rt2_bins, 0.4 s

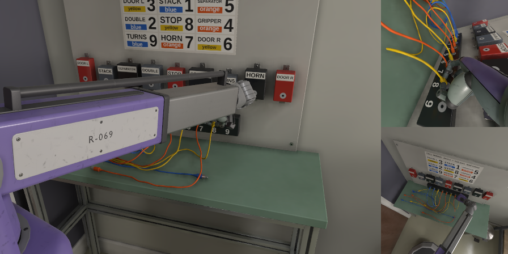R 878 79 896, 57 14 -81, -16 98 6, 0, tips 20 36 104, 24 58 104, 7 32 70, -8 29 64, -17 31 56. Base. Camera -33 -403 1367, 76 49 -42, 54 -84 -1

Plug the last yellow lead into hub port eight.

0 128 128 128 128 128 128 255 128 128 128 128 127 127 128 128 128 128 128 128 128 128 128 128 128 128
